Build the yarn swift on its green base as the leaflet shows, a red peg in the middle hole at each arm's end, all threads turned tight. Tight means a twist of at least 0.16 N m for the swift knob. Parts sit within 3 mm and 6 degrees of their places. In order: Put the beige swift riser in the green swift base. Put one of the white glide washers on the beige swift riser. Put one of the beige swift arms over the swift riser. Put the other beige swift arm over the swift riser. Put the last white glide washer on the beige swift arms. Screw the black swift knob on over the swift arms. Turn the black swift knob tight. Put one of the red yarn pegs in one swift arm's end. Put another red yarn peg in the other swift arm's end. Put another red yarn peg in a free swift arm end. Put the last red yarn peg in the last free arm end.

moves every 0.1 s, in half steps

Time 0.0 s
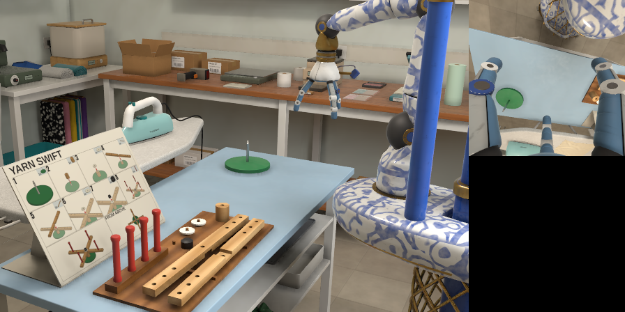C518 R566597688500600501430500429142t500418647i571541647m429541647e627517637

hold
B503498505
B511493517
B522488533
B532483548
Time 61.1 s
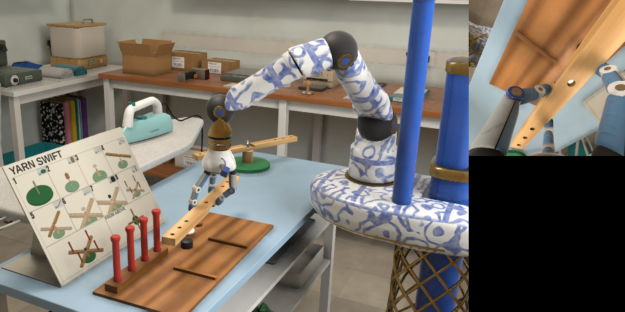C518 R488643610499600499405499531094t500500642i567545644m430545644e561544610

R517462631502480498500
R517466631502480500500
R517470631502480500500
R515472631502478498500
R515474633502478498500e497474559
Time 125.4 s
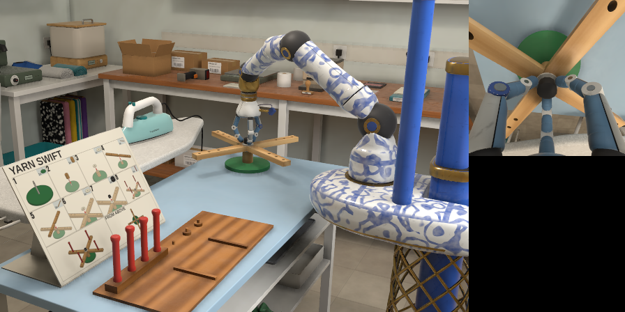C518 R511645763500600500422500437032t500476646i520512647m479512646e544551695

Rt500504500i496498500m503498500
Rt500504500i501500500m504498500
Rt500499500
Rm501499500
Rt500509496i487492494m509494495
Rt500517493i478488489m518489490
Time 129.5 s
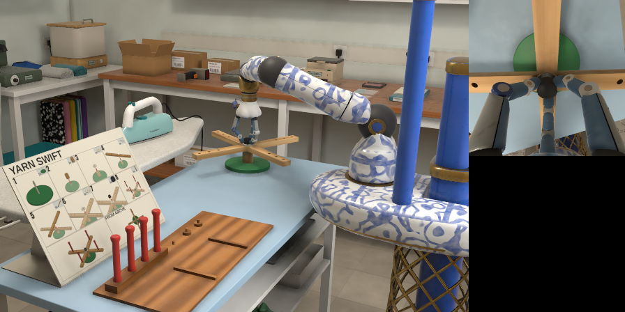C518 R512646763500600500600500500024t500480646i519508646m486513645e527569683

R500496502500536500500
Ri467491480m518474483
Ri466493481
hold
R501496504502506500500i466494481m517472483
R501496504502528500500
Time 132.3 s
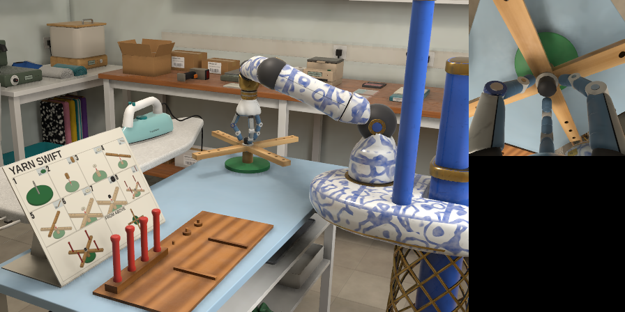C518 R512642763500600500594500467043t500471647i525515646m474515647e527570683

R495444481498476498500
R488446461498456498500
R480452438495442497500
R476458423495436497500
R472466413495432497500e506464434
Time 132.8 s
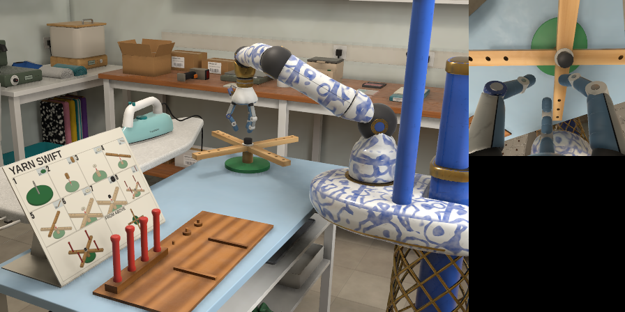C518 R507630749501600498599499512043t500471647i525515646m474515647e528561673

R472472409495430497500
R469476408497430494500
R469478408497430494500
R469482406497430494500
R469484406497430494500e521478438
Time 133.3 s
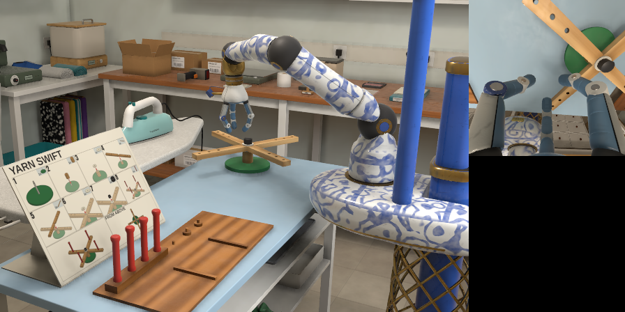C518 R499624725506600499572497569043t500471647i525515646m474515647e532552655

R471486405497432492500e521482438
R469486406499432494500e523480442
R469486406499430494500e528478445
R471488405499430494500e528482449
R471490405501432494500
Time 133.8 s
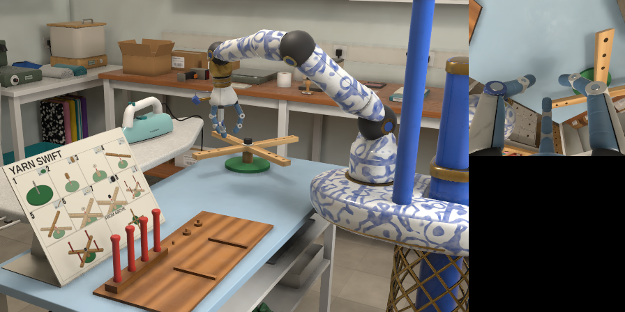C518 R491621700510599504517494598043t500471647i525515646m474515647e539546639

R471490405501432496500
R471490405501432496500
R471492405501432496500
R469494406503430495500
R471494405503430495500e527494463
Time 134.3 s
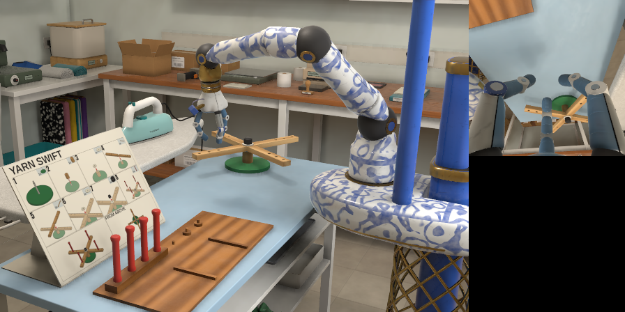C518 R483619676508599513454492589043t500471647i525515646m474515647e547542629

R471494405504432497500e525496466
R471494405504432499500e526496470
R471494405504430499500e522496474
R471496405504430499500
R471498405504432499500
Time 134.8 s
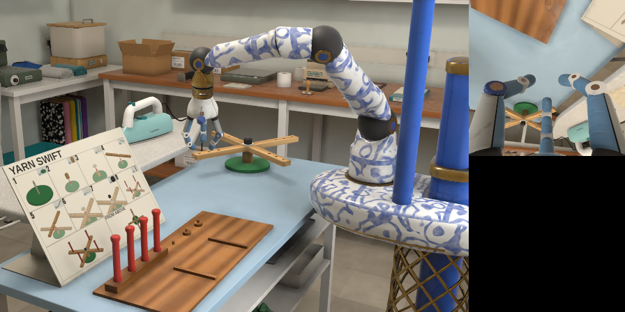C518 R474617651499598519411490544043t500471647i525515646m474515647e553541621

R473498405504432499500
R473498405504430499500
R473498405502430502500
R471500407503430504500e508506485
R471502407503430504500e504508485
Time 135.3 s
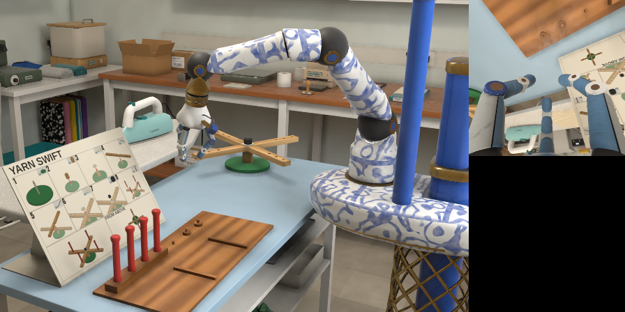C518 R466617626485597518402489482043t500471647i525515646m474515647e556542617

R471504407503432504500e498508488
R471504407503432504500e495508493
R473506407501430504500e489512494
R471508407501430504500
R472510409501430504500
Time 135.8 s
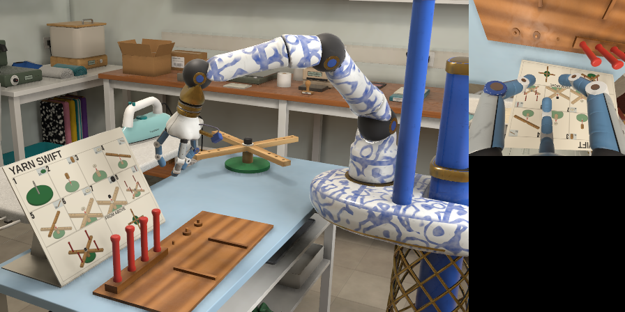C518 R458618601474596507433488427043t500471647i525515646m474515647e554546614

R472514409499430504500
R472518413499432504500
R473526417499434504500
R477530431497444505500
R482534448496452503500
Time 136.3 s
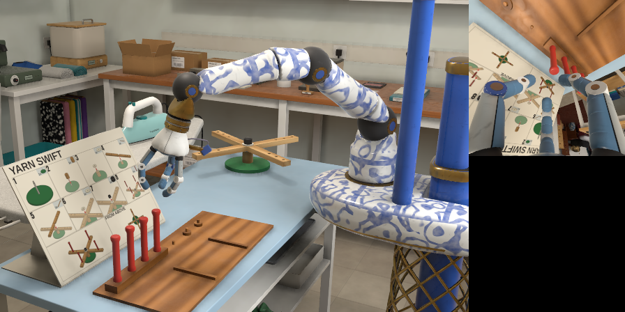C518 R451624580472595491483486403043t500471647i525515646m474515647e545554614

R489532469498464502500
R494528485498476502500
R497516494498488500500
hold
hold
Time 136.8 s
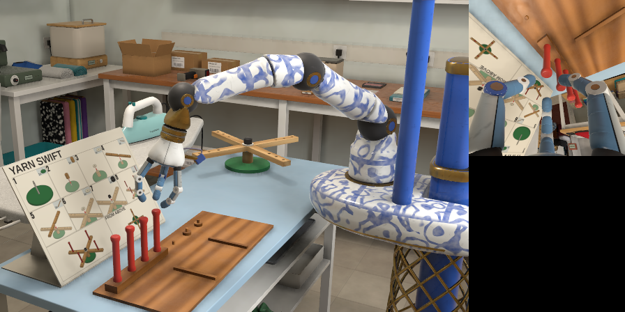C518 R450629577473595486499485401043t500471647i525515646m474515647e542558615

hold
hold
R500500502
R500512502
R500532500
R500552500e498516488
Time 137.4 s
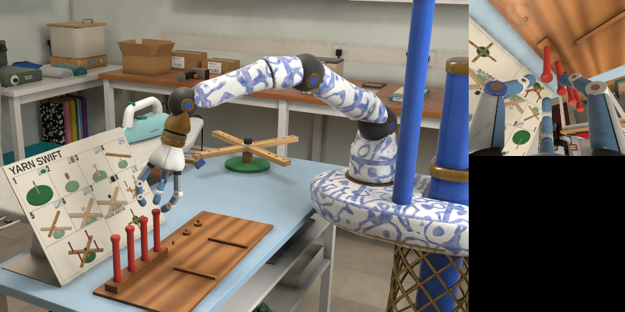C518 R450633577473595486498485401043t500471647i525515646m474515647e541558615

R500562500
R502560500
R500548500
R500532502
hold
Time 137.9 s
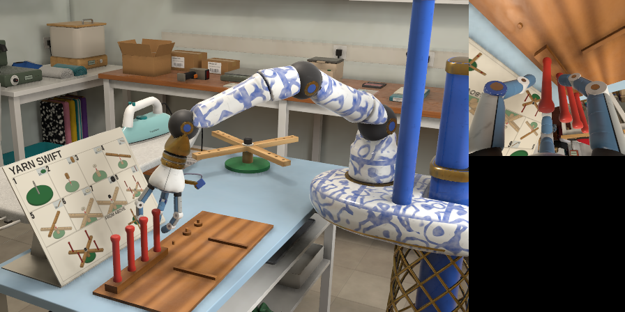C518 R450646577473595486498485401043t500471647i525515646m474515647e540563613

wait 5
R500498498
hold
hold
hold
Rt500505500i496498500m504498500
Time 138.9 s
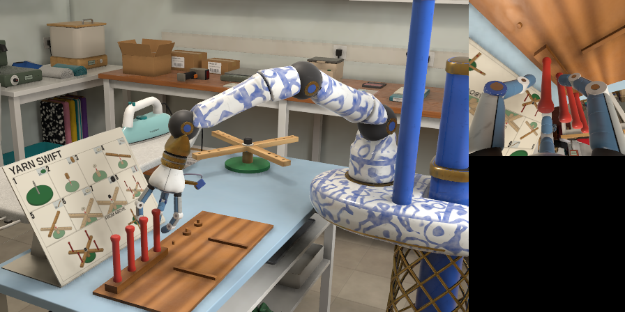C518 R450645577473595486498485401043t500471647i525515646m474515647e540563613

hold
Rt500505500i496498500m504498500
Rt500505500i496498500m504497500
Rt500505500i496498500m504497500
Rt500505500i496498500m504497500
